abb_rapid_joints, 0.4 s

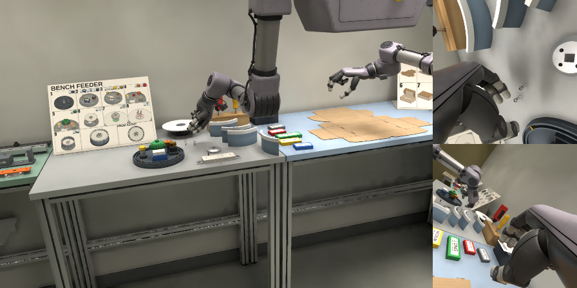R joints -7 34 109 96 -59 -66, 430 -220 177, 25 51 -83, 37 74 56, 40, tips 15 19 124, 23 74 126, 5 75 125, -11 40 66, -27 38 60. L joints 5 1 87 -23 -65 -47, 481 386 80, -1 77 -64, -77 40 49, 39, tips 15 -20 124, 23 -74 125, 5 -74 125, -11 -40 66, -27 -38 60. Torso joints 623. Base. Camera -885 591 503, 92 -20 -34, -23 -97 -6
T_ROB_R: MoveAbsJ [-6.9,34.4,109.4,96.2,-59.1,-66.4], vmax, fine, tool0;
T_ROB_R: g_MoveTo 40.1;
T_ROB_R: Set_thumb [14.8,19.3,124.5];
T_ROB_R: Set_index [22.9,74.1,125.7];
T_ROB_R: Set_middle [5.0,74.6,125.1];
T_ROB_R: Set_ring [-11.3,40.0,66.2];
T_ROB_R: Set_little [-27.0,37.5,59.6];
T_ROB_L: MoveAbsJ [5.4,0.9,87.2,-23.5,-65.0,-47.0], vmax, fine, tool0;
T_ROB_L: g_MoveTo 39.4;
T_ROB_L: Set_thumb [15.3,-20.1,124.1];
T_ROB_L: Set_index [23.0,-74.4,125.4];
T_ROB_L: Set_middle [5.0,-74.5,124.9];
T_ROB_L: Set_ring [-11.3,-39.8,66.0];
T_ROB_L: Set_little [-27.0,-37.7,59.7];
Set_torso [622.7];
Set_base [0.0,0.0,0.0];

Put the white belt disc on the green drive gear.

T_ROB_R: MoveAbsJ [-6.9,34.4,109.4,96.3,-59.1,-66.4], vmax, fine, tool0;
T_ROB_R: g_MoveTo 40.6;
T_ROB_R: Set_thumb [14.5,18.7,124.6];
T_ROB_R: Set_index [23.0,74.3,125.7];
T_ROB_R: Set_middle [5.0,75.0,125.2];
T_ROB_R: Set_ring [-11.3,39.9,65.5];
T_ROB_R: Set_little [-27.0,37.5,59.7];
T_ROB_L: MoveAbsJ [6.1,1.0,84.3,-21.2,-60.5,-76.0], vmax, fine, tool0;
T_ROB_L: g_MoveTo 33.3;
T_ROB_L: Set_thumb [14.8,-25.1,123.9];
T_ROB_L: Set_index [22.9,-71.2,125.3];
T_ROB_L: Set_middle [5.0,-71.4,124.9];
T_ROB_L: Set_ring [-11.3,-40.1,65.3];
T_ROB_L: Set_little [-27.1,-37.4,58.5];
Set_base [-0.1,0.2,0.0];
